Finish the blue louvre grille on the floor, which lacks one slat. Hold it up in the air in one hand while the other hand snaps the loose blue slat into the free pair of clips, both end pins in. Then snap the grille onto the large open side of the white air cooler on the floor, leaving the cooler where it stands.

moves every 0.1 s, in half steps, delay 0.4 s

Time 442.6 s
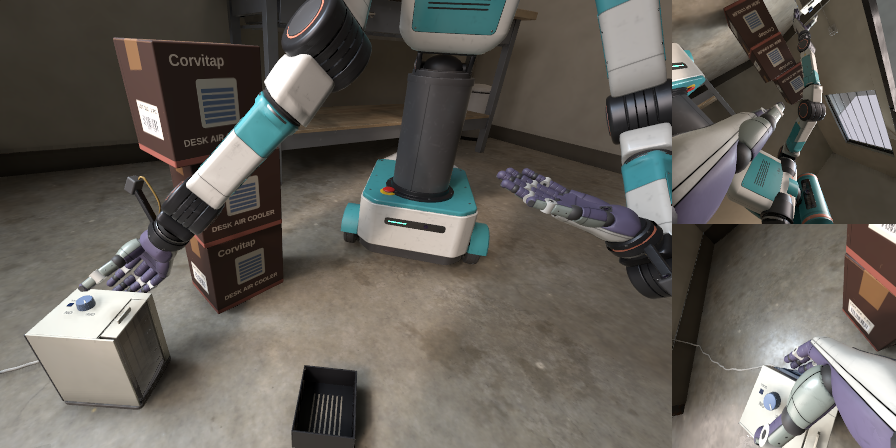C529 R406593358432543440476564573092t515494622i521600620m504602623r488602620l471599599e498497379 L588528357465407504578468446027t556396574i527359592m505350597r483358592l460379580e646518406

R500508506490508505500t500504500i500497501m500495500r500497500l500496501
R499508504490508505500t500504500i500496501m500495500r500497500l500497501
R502506501493506505500t500504500r500497500
R501502498t500504500m500499500r500497500
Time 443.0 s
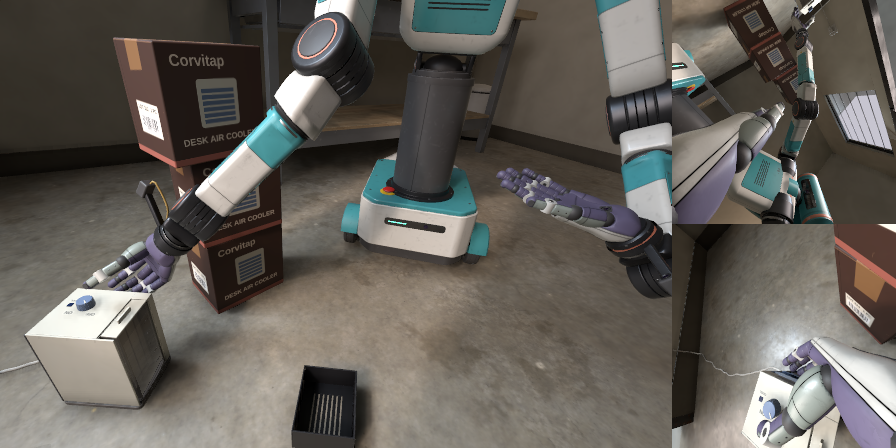C529 R406595360427536442478568570081t515500622i521595621m504596623r488596620l472594602e501503383 L588528357465407504578468446027t556396574i527359592m505350597r483358592l460379580e646518406

R500500494t500511500i500495501m500497500
R498500493t500501500i500499500m500499500l500503499
R500498494t500506500i500496501m500497500l500501500
R500498497t500495500i500502500m500501500l500499501
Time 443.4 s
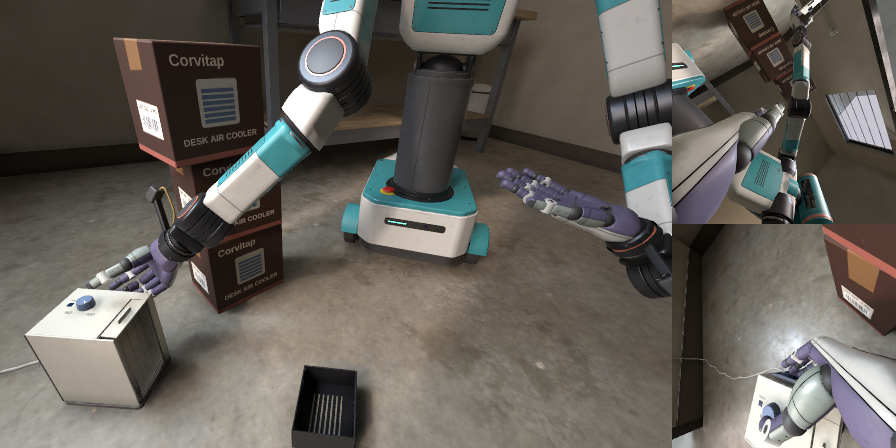C529 R406596361423530444480571567072t515504622i521591622m504591623r488592620l472591603e502508389 L588528357465407504578468446027t556396574i527359592m505350597r483358592l460379580e646518406

Rl500498501
R500500500
hold
hold
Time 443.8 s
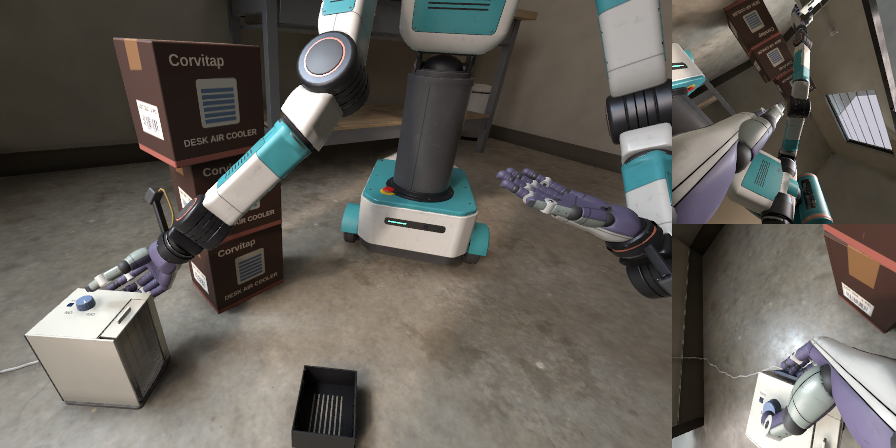C529 R405596359423530444480571567063t515510622i521587623m504589623r488591620l472592603e502508389 L588528357465407504578468446027t556396574i527359592m505350597r483358592l460379580e646518406

R500496500
hold
R501496498
R500496500
R500494500
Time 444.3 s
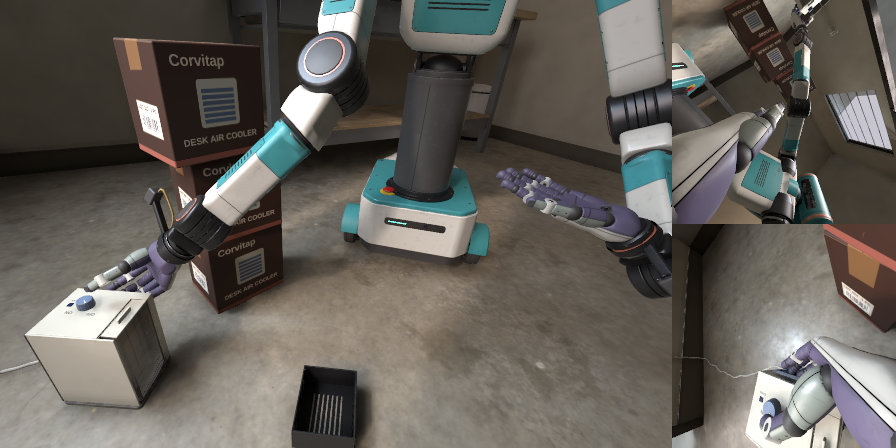C529 R405596359423530444480571567070t515505622i521590623m504590623r488591620l472591604e502509389 L588528357465407504578468446027t556396574i527359592m505350597r483358592l460379580e646518406

hold
hold
Rr500498499
hold
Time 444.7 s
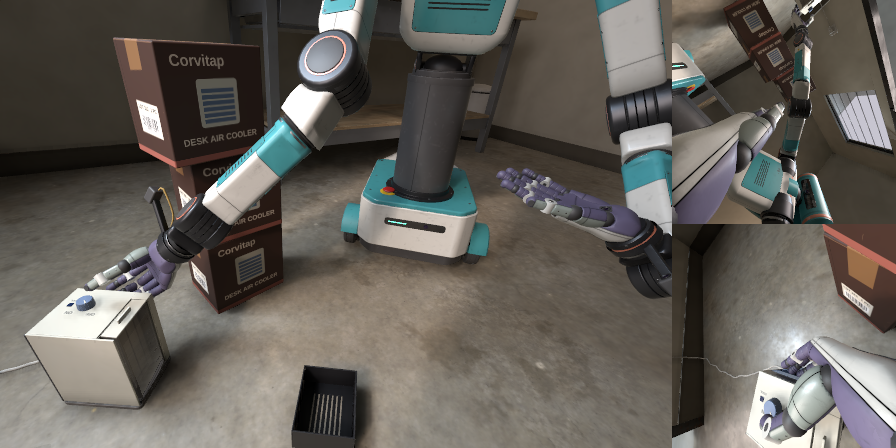C529 R406596359423530444480571567070t515505622i521590623m504590623r488591620l472591604e502508389 L588528357465407504578468446027t556396574i527359592m505350597r483358592l460379580e646518406

hold
Rr500497500
hold
R498496499r500497501
hold
R498496499r500496501
R500496500
hold
R500496500r501496500
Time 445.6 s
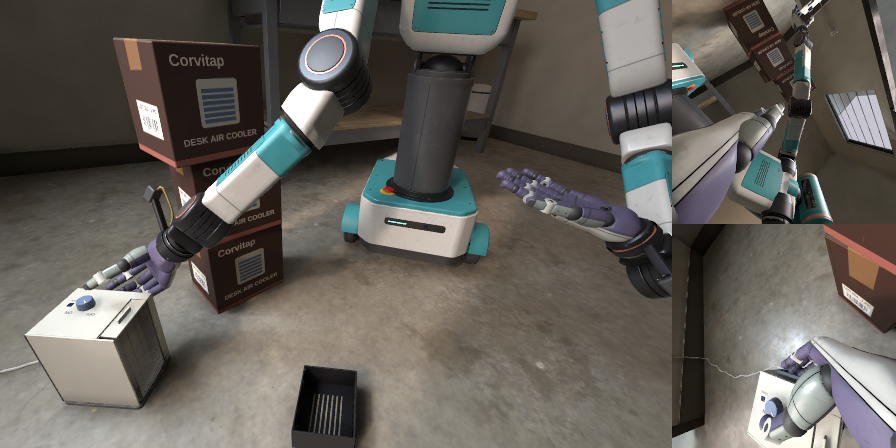C529 R405595359423530444479571567070t515505622i521590623m504590623r487592619l472591604e502508388 L588528357465407504578468446027t556396574i527359592m505350597r483358592l460379580e646518406

hold
hold
hold
hold
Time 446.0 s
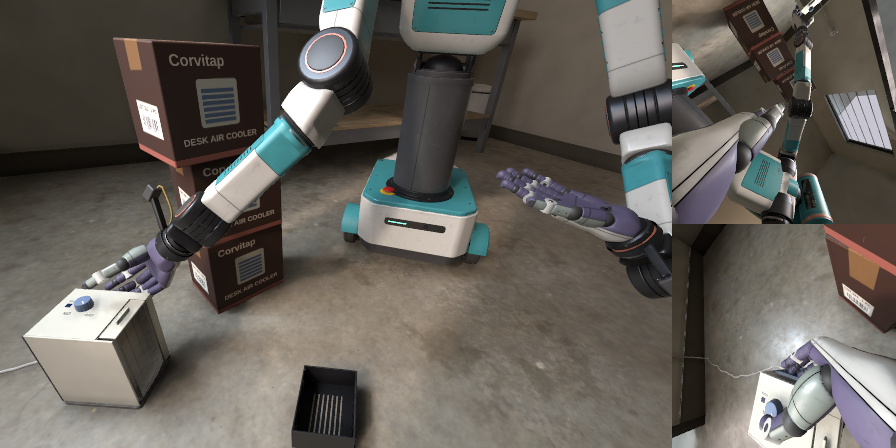C529 R405595359423530444480571567070t515505622i521590623m504590623r487591619l472591604e502507388 L588528357465407504578468446027t556396574i527359592m505350597r483358592l460379580e646518406

hold
hold
hold
hold
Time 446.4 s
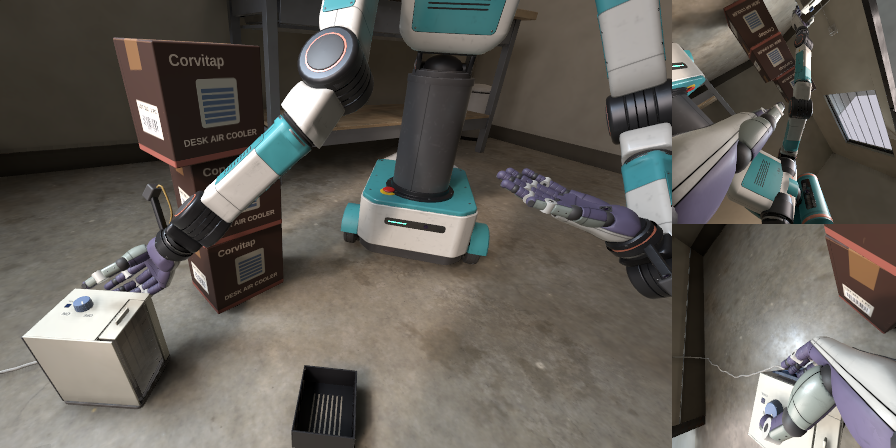C529 R405594359423530444480571567070t515505622i521590623m504590623r487590619l472591604e502507387 L588528357465407504578468446027t556396574i527359592m505350597r483358592l460379580e646518406

hold
hold
hold
hold
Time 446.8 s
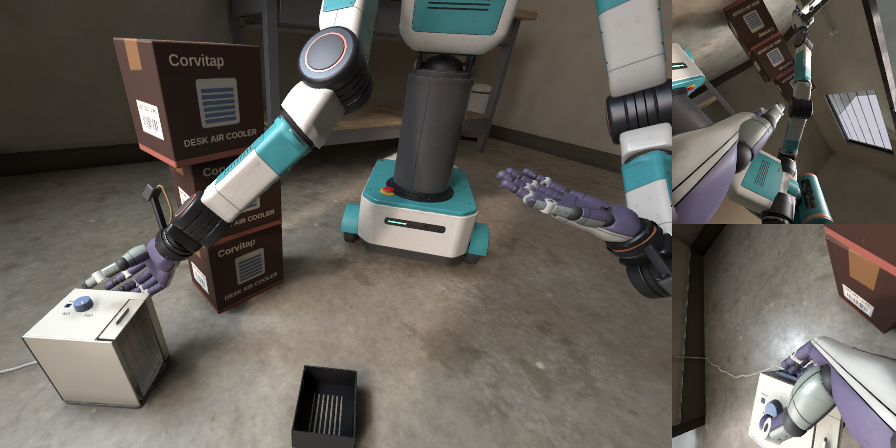C529 R405594359423530444480571567070t515505622i521590623m504590623r487590619l472591604e502507387 L588528357465407504578468446027t556396574i527359592m505350597r483358592l460379580e646518406

hold
hold
Rr501498501
hold
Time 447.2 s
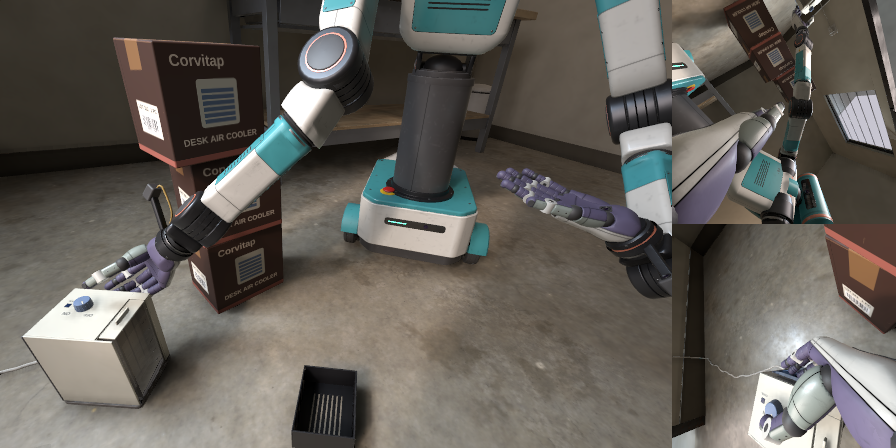C529 R405594359423530444480571567070t515505622i521590623m504590623r488590619l472591604e502507387 L588528357465407504578468446027t556396574i527359592m505350597r483358592l460379580e646518406

hold
Rr500497500
hold
hold
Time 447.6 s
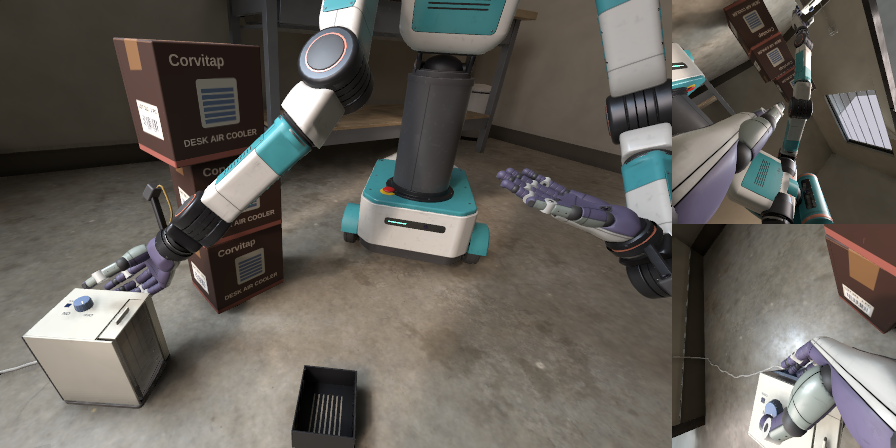C529 R405594359423530444480571567070t515505622i521590623m504590623r488591620l472591604e502507387 L588528357465407504578468446027t556396574i527359592m505350597r483358592l460379580e646518406

hold
Rr500497500
hold
hold
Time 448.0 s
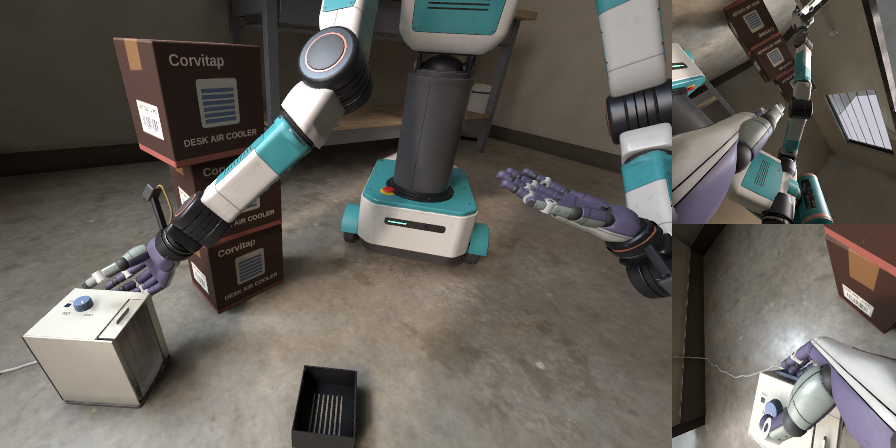C529 R405594359423530444480571567070t515505622i521590623m504590623r488591620l472591604e502507387 L588528357465407504578468446027t556396574i527359592m505350597r483358592l460379580e646518406

Rr500496500
hold
hold
Rr500497500
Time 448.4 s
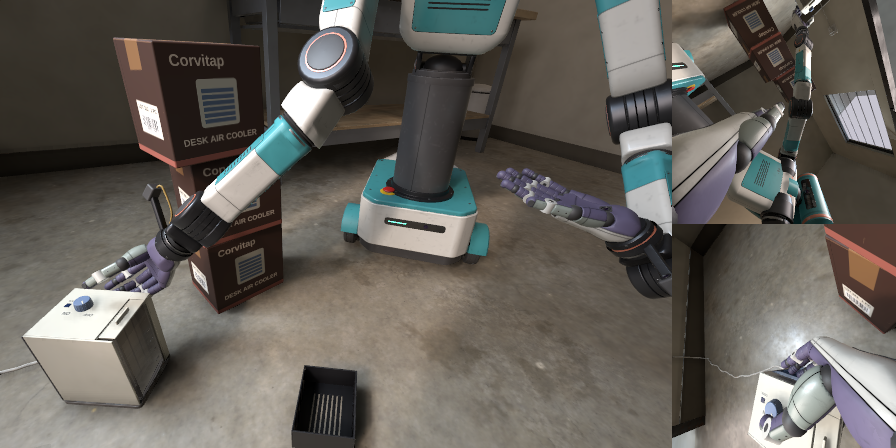C529 R405594359423530444480571567070t515505622i521590623m504590623r488591620l472591604e502507387 L588528357465407504578468446027t556396574i527359592m505350597r483358592l460379580e646518406

hold
hold
Rr500498500
hold
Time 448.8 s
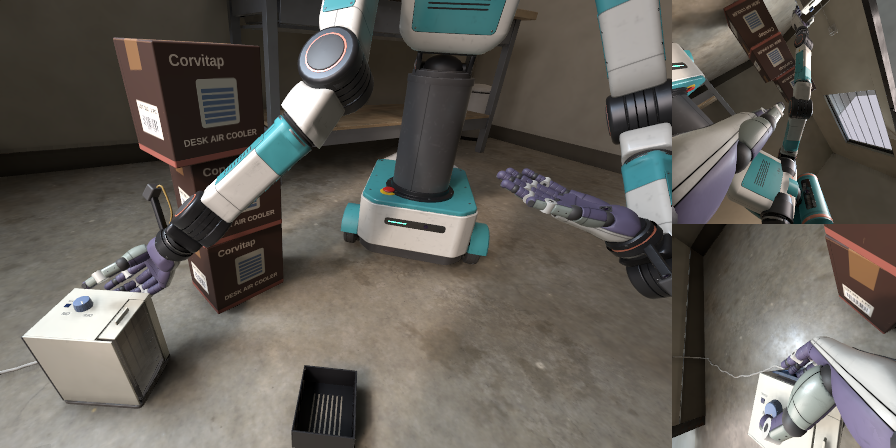C529 R405594359423530444480571567070t515505622i521590623m504590623r488590619l472591604e502507387 L588528357465407504578468446027t556396574i527359592m505350597r483358592l460379580e646518406

hold
hold
hold
hold
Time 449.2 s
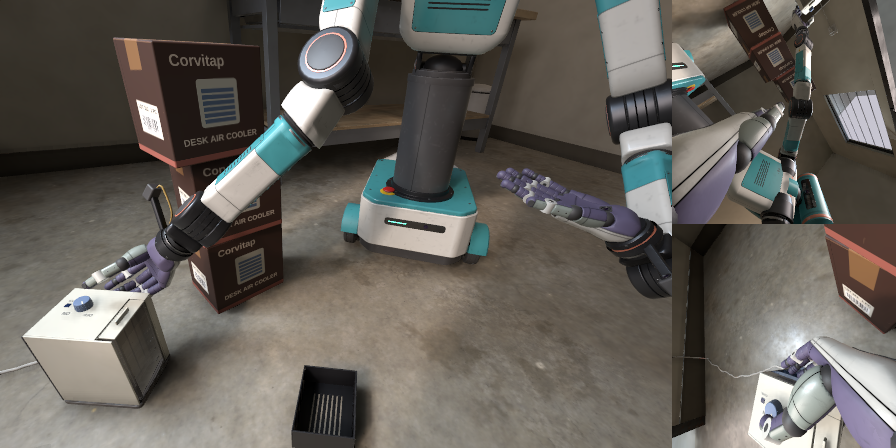C529 R405594359423530444480571567070t515505622i521590623m504590623r487590619l472591604e502507387 L588528357465407504578468446027t556396574i527359592m505350597r483358592l460379580e646518406

hold
hold
hold
hold
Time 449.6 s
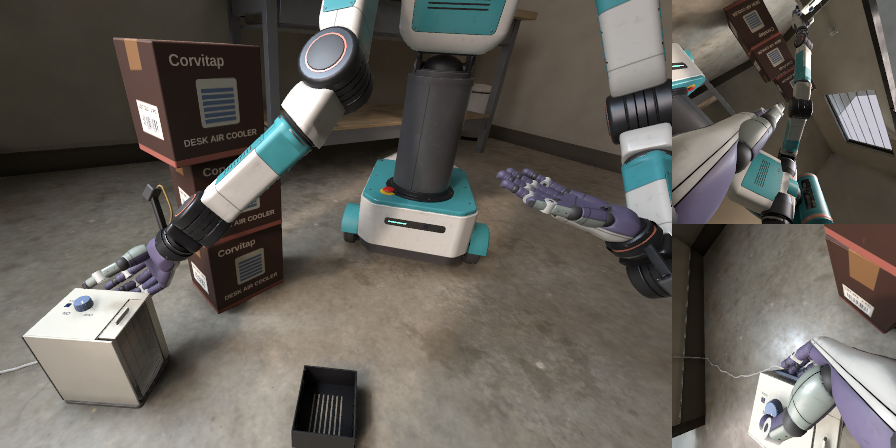C529 R405594359423530444480571567070t515505622i521590623m504590623r487591619l472591604e502507387 L588528357465407504578468446027t556396574i527359592m505350597r483358592l460379580e646518406

hold
Rr501497501
hold
hold
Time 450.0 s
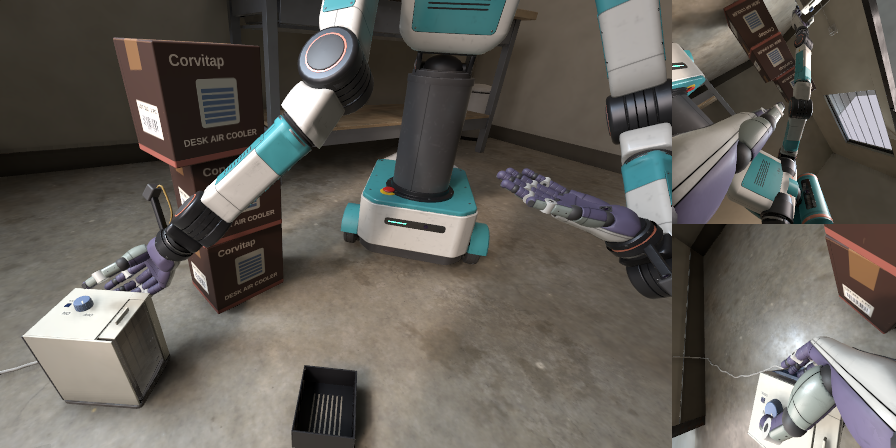C529 R405594359423530444480571567070t515505622i521590623m504590623r487591619l472591604e502507387 L588528357465407504578468446027t556396574i527359592m505350597r483358592l460379580e646518406

R500500500
hold
R500502500
R500502500r500497500
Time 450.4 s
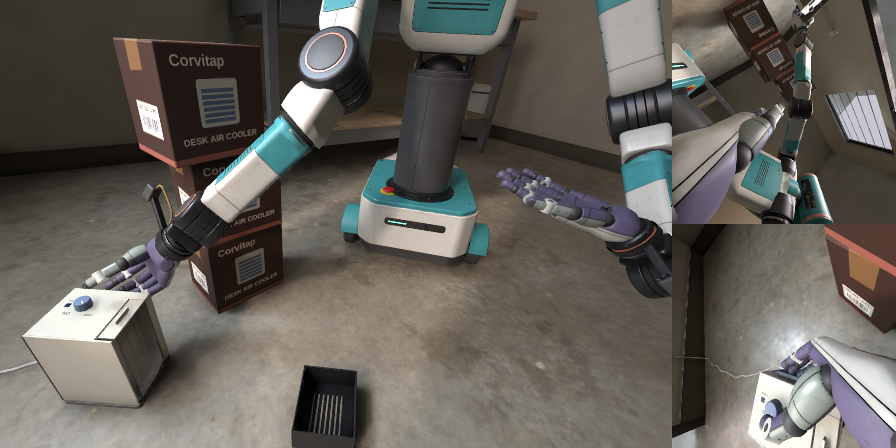C529 R405594359423530444480571567070t515505622i521590623m504590623r488591620l472591604e502507387 L588528357465407504578468446027t556396574i527359592m505350597r483358592l460379580e646518406

R500502500
R501502498r499497500
hold
R500502500
